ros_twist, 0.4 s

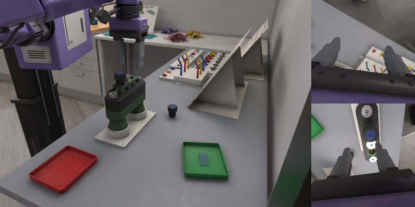R 412 -289 1081, 1 0 -100, -95 32 -1, 52. L 344 98 1114, 0 0 -100, 0 100 0, 94. Base. Camera 546 -909 1269, -8 89 -46, 99 10 2

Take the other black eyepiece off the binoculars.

right_twist: {linear: {x: -0.025, y: -0.018, z: -0.059}, angular: {x: 0.00, y: 0.00, z: 0.00}}
right_gripper: {position: 0.052}
left_twist: {linear: {x: 0.000, y: 0.000, z: 0.000}, angular: {x: 0.00, y: 0.00, z: 0.00}}
left_gripper: {position: 0.094}
cmd_vel: {linear: {x: 0.000, y: 0.000}, angular: {z: 0.000}}
